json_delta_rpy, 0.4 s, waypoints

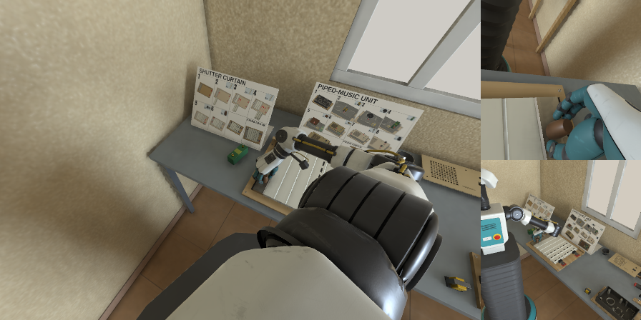R 286 -413 827, 1 0 -100, 32 95 0, 29, tips 15 25 124, 24 69 125, 6 69 125, -10 40 66, -21 39 59. Base. Head -42 54. Camera 44 -55 1542, 44 -39 -81, -67 -74 0

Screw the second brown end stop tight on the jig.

{"arm": {"position": {"x": 0.9, "y": 0.4, "z": 0.2}, "rotation": {"roll": 0.0, "pitch": 0.5, "yaw": 41.1}, "thumb": {"thumb_x": -0.1, "thumb_y": 0.1, "thumb_z": 0.0}, "middle": {"middle_x": 0.0, "middle_y": 0.1, "middle_z": 0.0}, "ring": {"ring_x": 0.0, "ring_y": 0.1, "ring_z": 0.1}, "little": {"little_x": 0.3, "little_y": -0.1, "little_z": 0.0}}, "base": {"forward": -0.1, "left": 0.0, "turn_left": 0.0}}
